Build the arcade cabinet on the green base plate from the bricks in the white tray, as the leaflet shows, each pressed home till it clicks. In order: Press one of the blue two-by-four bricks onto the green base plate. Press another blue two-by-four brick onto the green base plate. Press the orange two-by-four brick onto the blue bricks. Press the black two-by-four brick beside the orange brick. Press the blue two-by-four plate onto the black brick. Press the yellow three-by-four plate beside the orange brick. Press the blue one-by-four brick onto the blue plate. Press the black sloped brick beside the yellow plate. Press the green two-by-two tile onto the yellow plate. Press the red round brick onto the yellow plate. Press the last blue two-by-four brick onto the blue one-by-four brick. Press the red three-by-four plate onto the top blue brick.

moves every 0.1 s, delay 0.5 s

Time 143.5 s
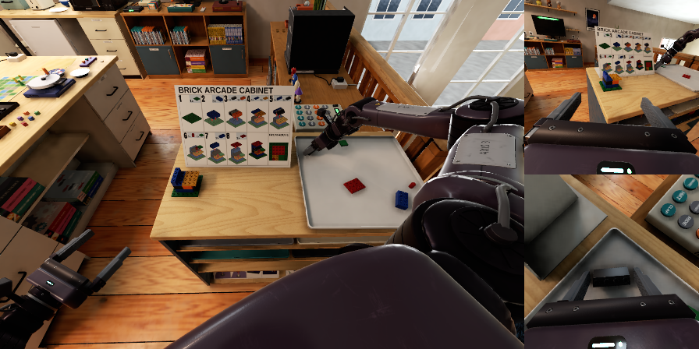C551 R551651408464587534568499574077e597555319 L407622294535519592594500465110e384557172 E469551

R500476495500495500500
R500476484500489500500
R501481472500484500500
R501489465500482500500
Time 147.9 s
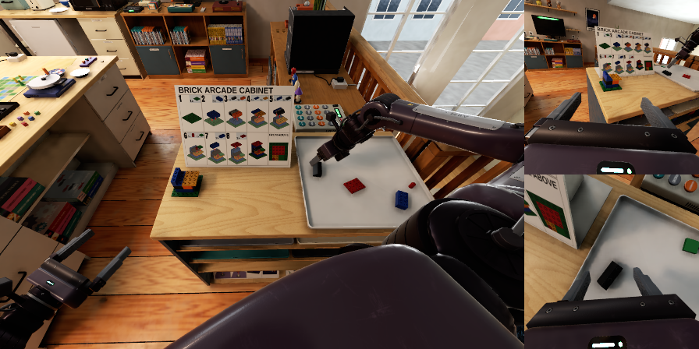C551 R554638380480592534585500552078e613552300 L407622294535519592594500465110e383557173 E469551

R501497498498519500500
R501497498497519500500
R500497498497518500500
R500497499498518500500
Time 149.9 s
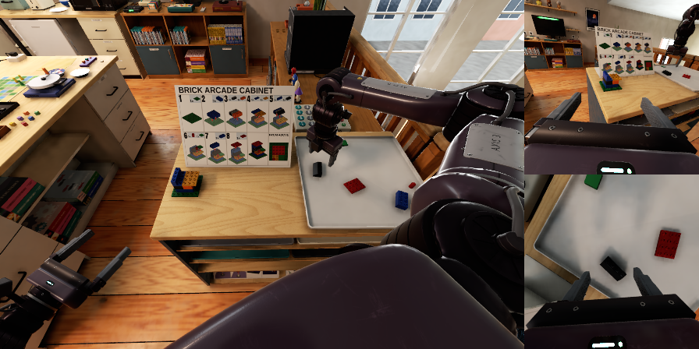C551 R554636379516598513563500422078e595551322 L407622294535519592594500465110e384557172 E469551

R500502498500519502500
R500501498500519503500
R500502497500518503500
R500502498500518503500
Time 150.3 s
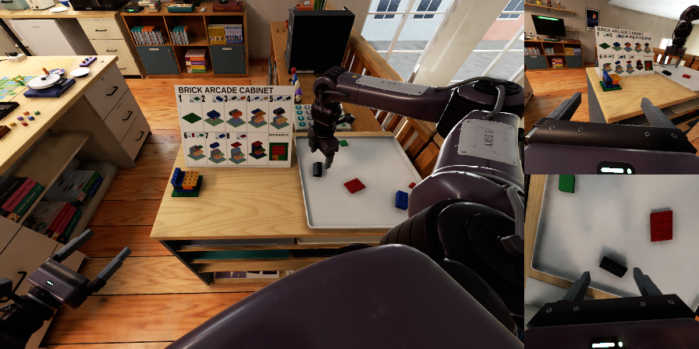C551 R554637378515599507538500408078e592550323 L407622294535519592594500465110e384557172 E469551

R499503499500517503500e497496502 Le499501501
R500508499500511501500
R500512499501505500500
R500510499
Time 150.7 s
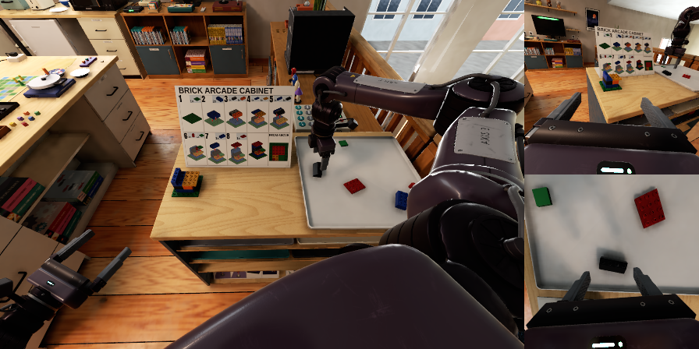C551 R553638378513599502510500400078e591549324 L407622294535519592594500465110e384557173 E469551

R500503499500500501500
hold
R501499499500500500500
hold
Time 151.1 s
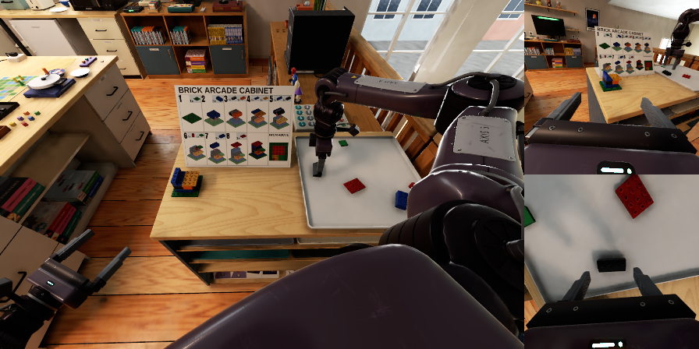C551 R553640378509600499486500401078e591549325 L407622294535519592594500465110e384557173 E469551

R500501499
R500509498
R501516498
R501517499
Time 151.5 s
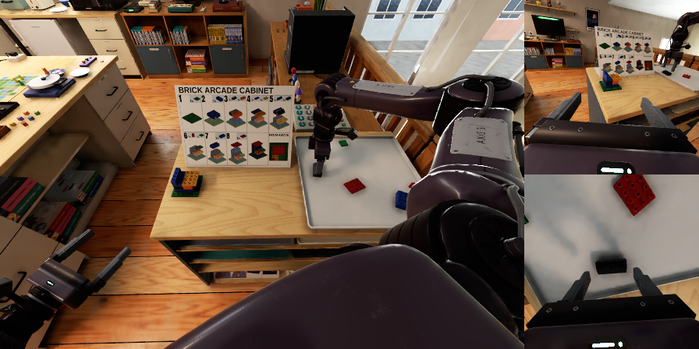C551 R553643378509600499485500401078e591549325 L407622294535519592594500465110e384557172 E469551

R501513499
R500507499
hold
hold
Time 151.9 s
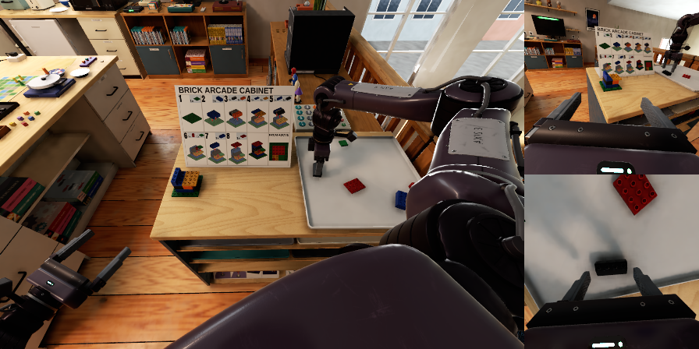C551 R553646378509600499485500401078e590550325 L407622294535519592594500465110e384557173 E469551

R500498499500500500460
R500499499500500500460
R500499499500500500460
hold
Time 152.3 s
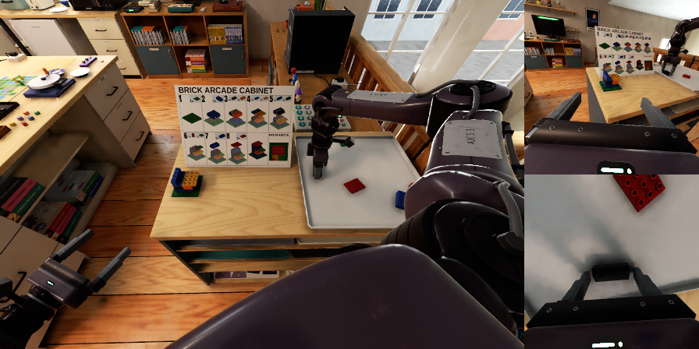C551 R553651378509600499485500401078e589552326 L407622294535519592594500465110e384557172 E469551

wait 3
R501499499500500500460
R501499499500500500490
R500499499500500500490
R500499499500500500490
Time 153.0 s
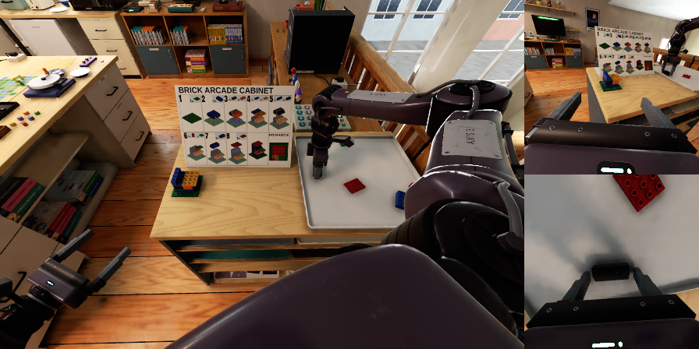C551 R553651378509600499485500401078e589552326 L407622294535519592594500465110e384557172 E469551

hold
hold
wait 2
R500487499500498500500
R498476499500495500500
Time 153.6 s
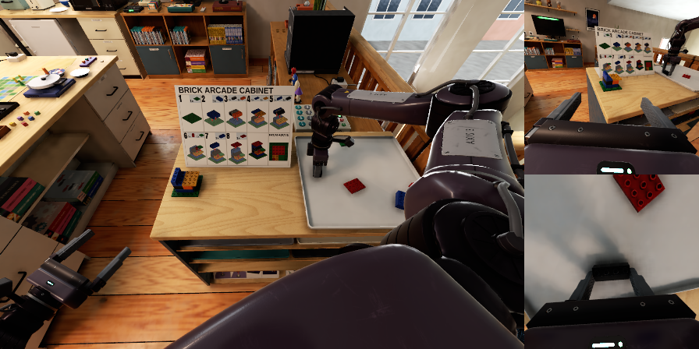C551 R553651378509600499485500401062e589552326 L407622294535519592594500465110e384557173 E469551

R493474498500489500500
R488478497500484500500
R483483497500482500500e493491504
R479487496500481500500
R477490496500481500500
R476492495500481500500e486490508
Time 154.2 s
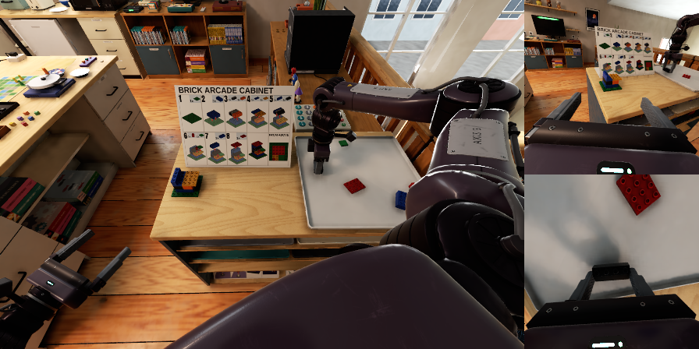C551 R552645378509600499491500400062e590550325 L407622294535519592594500465110e384557172 E469551

R476493496500481500500
R476494496500482500500
R475496495500482500500
R475497495500481501500
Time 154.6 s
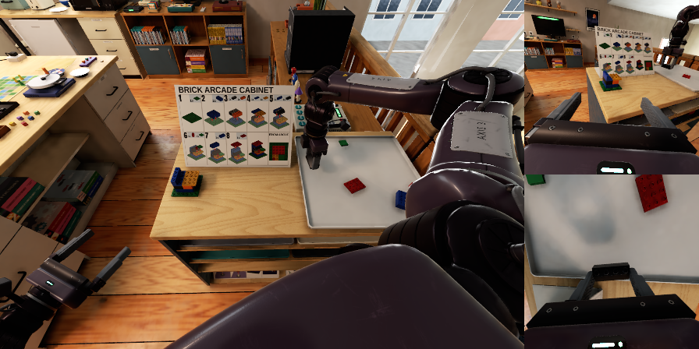C551 R544637376509600502519500402062e589547326 L407622294535519592594500465110e384557172 E469551

R475497495500481501500
R475496495500481500500
R476496496500481500500
R476497496500482500500
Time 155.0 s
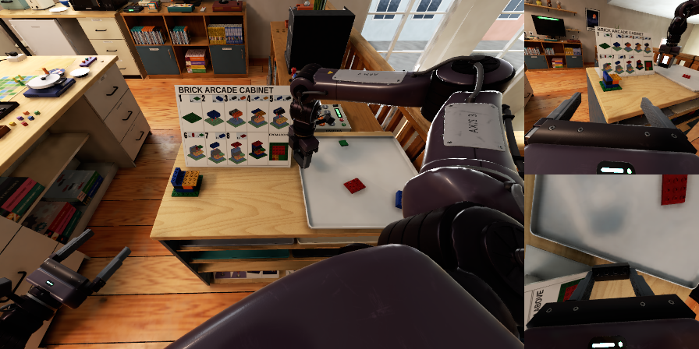C551 R533635375508600504546500411062e584544329 L407622294535519592594500465110e384557172 E469551

R476497495500482500500e483494506
R475497495500481500500e481493506
R475496496500481501500
R475496496500482501500
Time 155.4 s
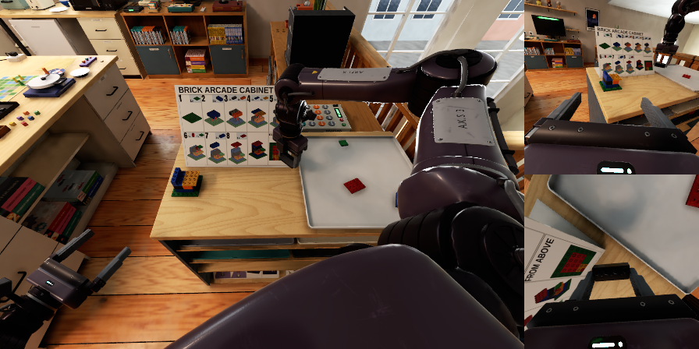C551 R522634373507600506570500429062e578542331 L407622294535519592594500465110e384557172 E469551

R476496495500481500500
R475497495500481500500
R475497496500482500500
R476497495500481500500
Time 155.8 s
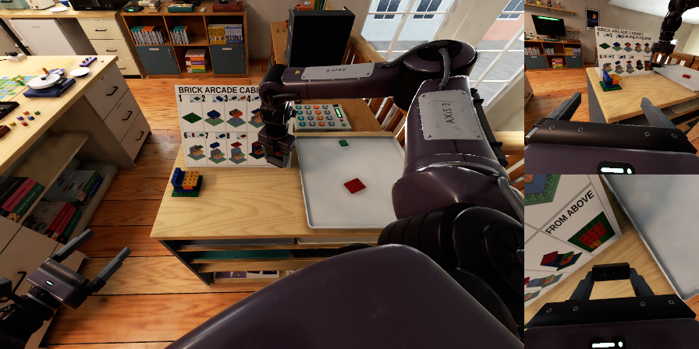C551 R511633371505600507588499452062e571540334 L407622294535519592594500465110e384557172 E469551

R476496495500481501500
R476496495501482501500
R476497495501481500500
R475497496500481500500e476494501
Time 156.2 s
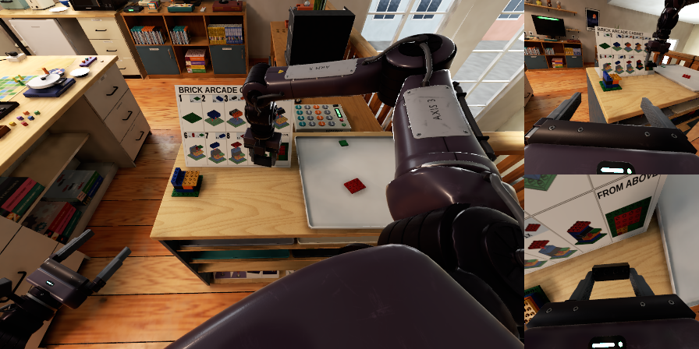C551 R499632369502600508598500479062e563539336 L407622294535519592594500465110e384557172 E469551

R475497496500482500500
R476496495500481500500
R476497495500481500500
R476496496500482501500
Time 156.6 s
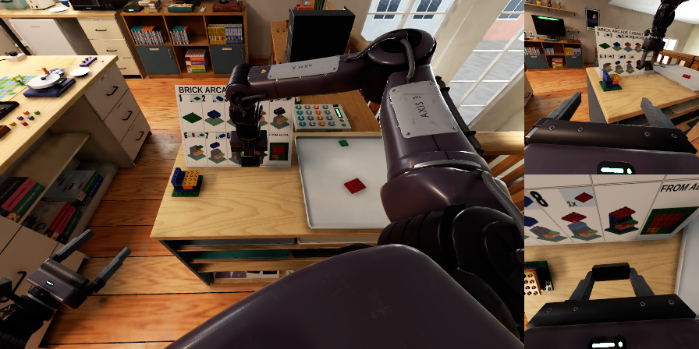C551 R488630367499600509600500508062e556537337 L407622294535519592594500465110e384557172 E469551

R476497495500482501500
R476497495500481500500
R476497495500481500500
R476496495500481500500
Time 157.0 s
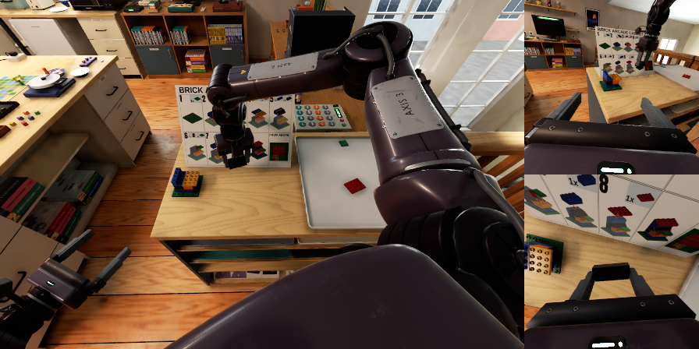C551 R477629365498600508593499537062e546535337 L407622294535519592594500465110e384557172 E469551

R477496495500481500500
R477497495500482501500
R477497495500482501500
R477497495500481500500
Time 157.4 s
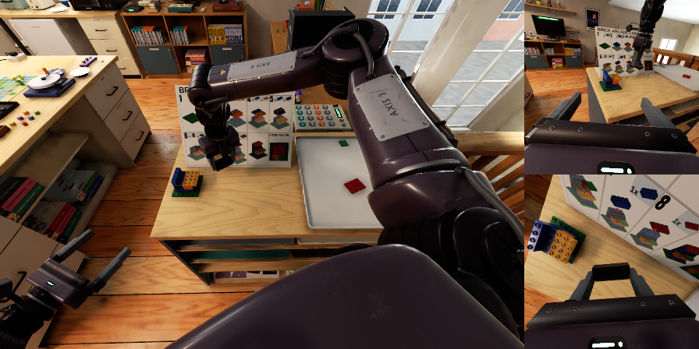C551 R466628363495600507578500562062e537534336 L407622294535519592594500465110e384557172 E469551

R476497495500481500500
R476498495500481501500
R476499495500481501500
R477500495500482500500
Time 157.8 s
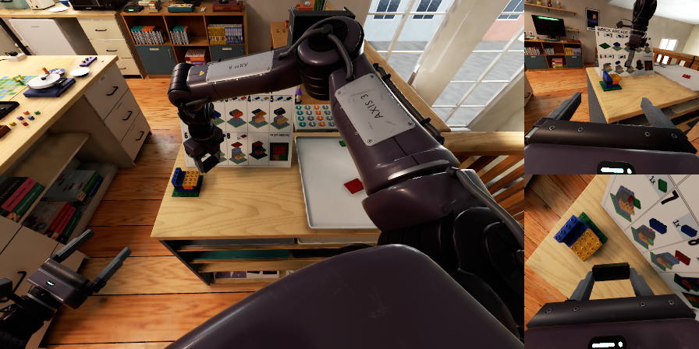C551 R455627361493600505557500582062e528534333 L407622294535519592594500465110e384557172 E469551

R477503495501482500500
R479507495501482500500
R487511497500487501500
R494513498500492501500
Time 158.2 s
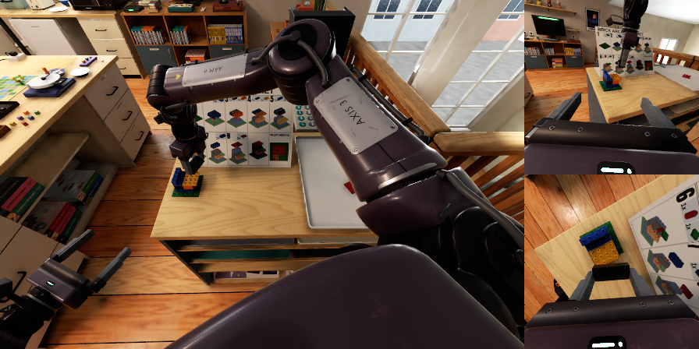C551 R443626359492600502530500595062e517534329 L407622294535519592594500465110e384557173 E469551

R499509499
R502503499500499500500
hold
hold
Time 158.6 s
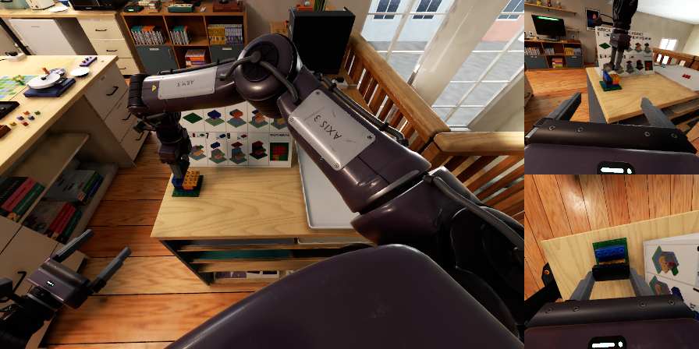C551 R433629357492600500503500600062e505536323 L408622294535519592594500465110e385557173 E469551

hold
hold
R503499500
R504500500
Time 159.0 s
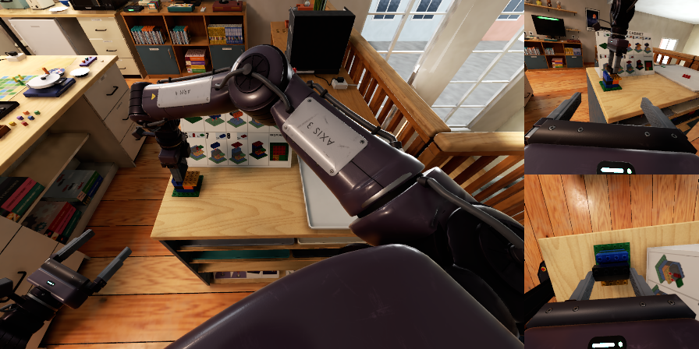C551 R432632357491600500498500600062e503539322 L408622294535519592594500465110e384557172 E469551

hold
R503499499
hold
hold
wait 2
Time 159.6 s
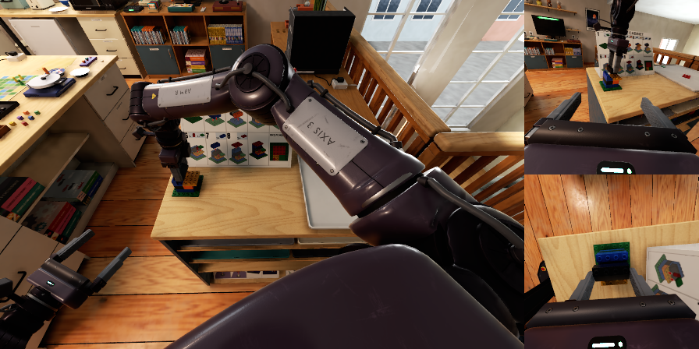C551 R432632357492600500499500600062e503539322 L408622294535519592594500465110e385557173 E469551

hold
R502505500
R501510501500501501500
R500512501
R500510500
R501507499e495513498
R502504499e496513497
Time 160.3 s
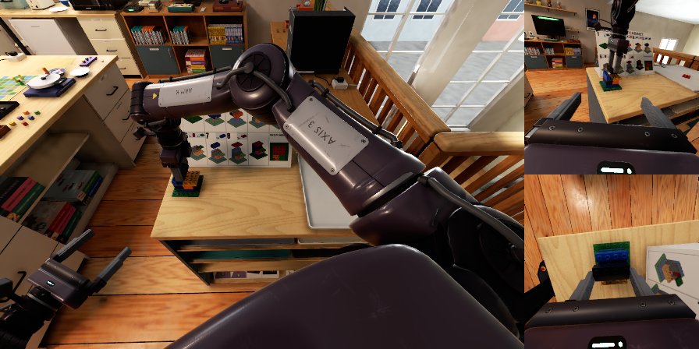C551 R433632357492600500499500600062e504539322 L408622294535519592594500465110e385557173 E469551

R502503499
R502502499
R502506499
R502510499
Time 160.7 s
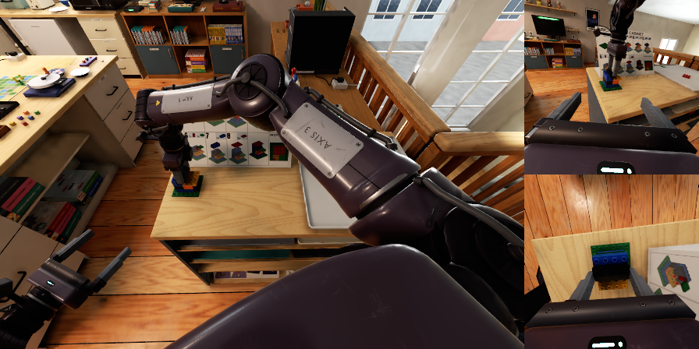C551 R432637358491600500499500600062e502542322 L408622294535519592594500465110e385557172 E469551

R503514499
R503517499499500499500
R503516499
hold
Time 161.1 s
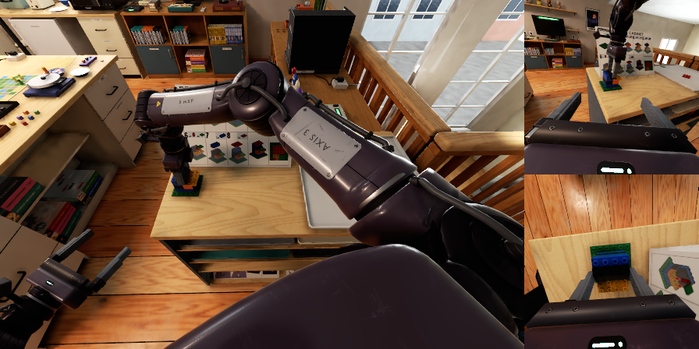C551 R432638358491600500499500600062e502544323 L407622294535519592594500465110e385557172 E469551

hold
hold
hold
R502508499500500499500
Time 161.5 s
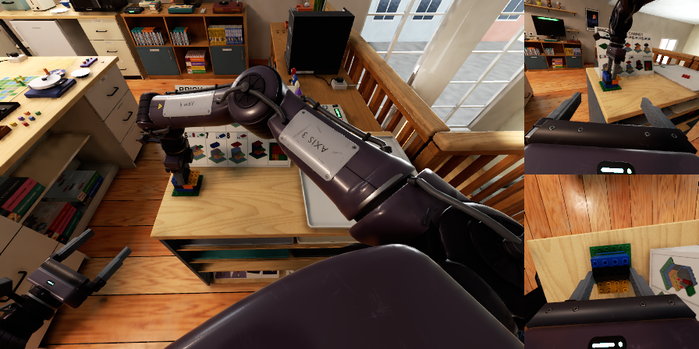C551 R431639359490599500499500600062e501546323 L407622295535519592594500465110e384557174 E469551

R502502499500500500511
R502500499
hold
hold
hold
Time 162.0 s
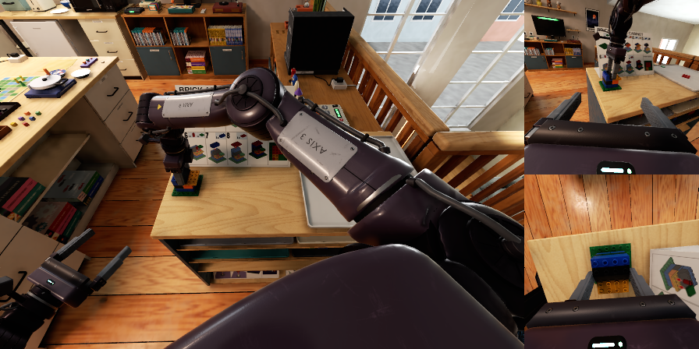C551 R431639360490600500499500600062e500546323 L407622295535519592594500465110e383557174 E469551

hold
hold
hold
R504486500500501501500
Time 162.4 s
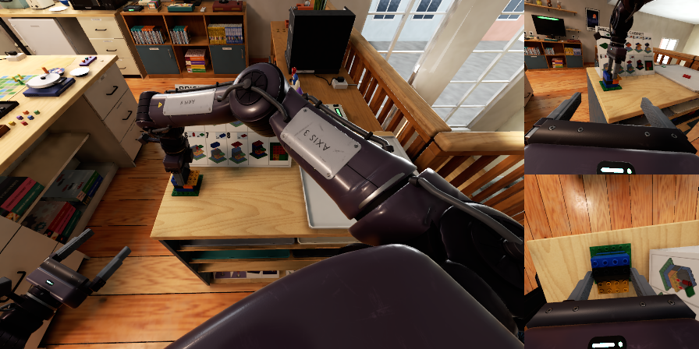C551 R432639358490599500499500600072e503545323 L407622294535519592594500465110e385557172 E469551

R509475500500503501473
R525476503500507502500
R542484505500511504500
R552491507500512505500
R554497507500512505500
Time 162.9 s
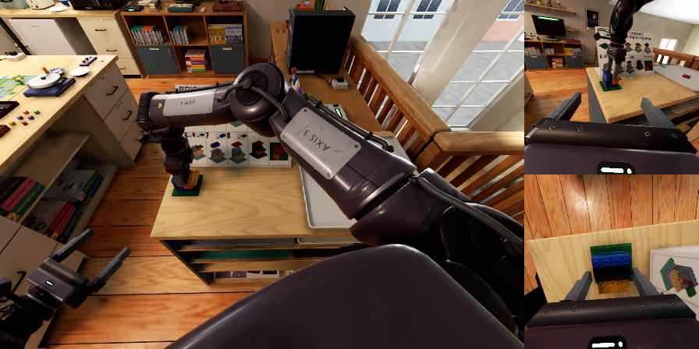C551 R432639358490600500499500600073e503545323 L407622294535519592594500465110e385557172 E469551

R554501507501512504500
R553503507501512504500
R553503507501513504500
R554503507501513504500e555501496
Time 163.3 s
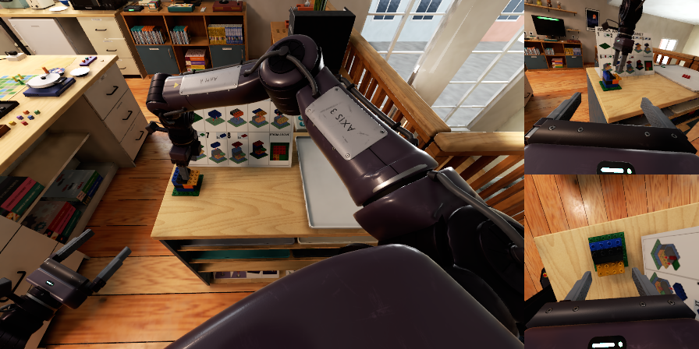C551 R442630360487599502510500600071e518537331 L408622294535519592594500465110e385557173 E469551

R555503509502512504500
R555503511502512504500
R554504512502512504500
R553504514502513504500
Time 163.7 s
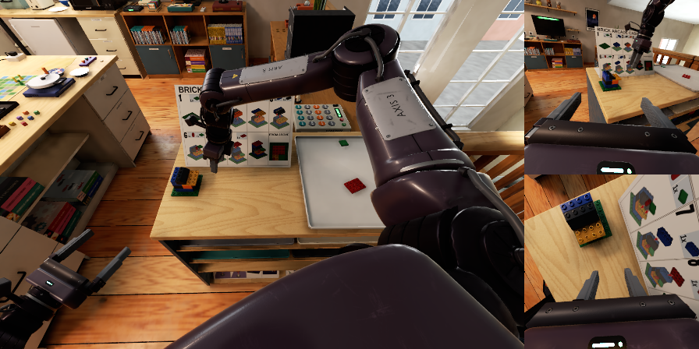C551 R465630363480598506528500596046e546536337 L407622294535519592594500465110e384557172 E469551

R553503515502513504500
R552503516503512503500
R552503518503512503500
R551503520503513503500
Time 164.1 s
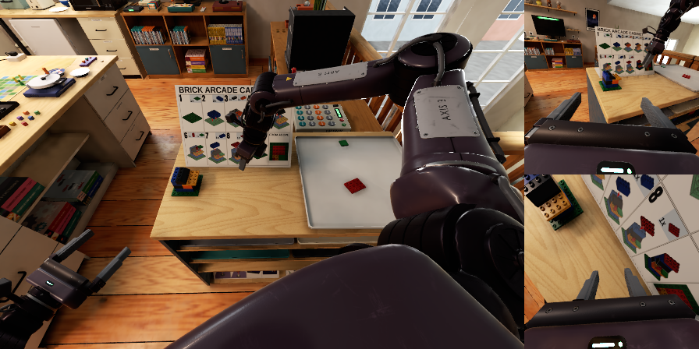C551 R488632368475596513546500589046e571539334 L407622294535519592594500465110e384557172 E469551

R551503522503513503500
R551503523503512503500
R550503524504512503500
R548502525504513502500
